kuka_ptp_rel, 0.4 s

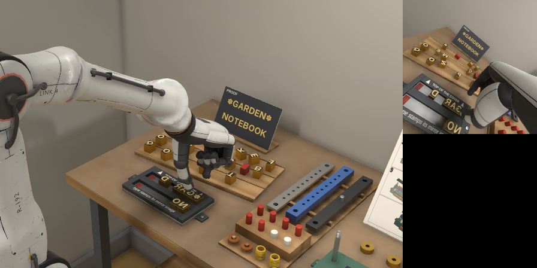R joints -4 -9 130 -16 24 7, 555 38 68, 3 -1 -100, 100 -2 3, 22, tips 21 37 176, 21 97 178, 9 62 100, -14 58 90, -31 57 81. Torso joints 380. Base. Camera -347 -662 870, 68 52 -52, 62 -78 3

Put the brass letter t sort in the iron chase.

PTP_REL {A1 3.17, A2 13.24, A3 -13.57, A4 9.39, A5 0.29, A6 -12.99}
GRIP(21.1)
SET_middle({middle_x 0.2, middle_y -0.8, middle_z 3.3})
SET_ring({ring_x 0.2, ring_y -0.8, ring_z 3.3})
SET_little({little_x -0.1, little_y -0.3, little_z 2.3})
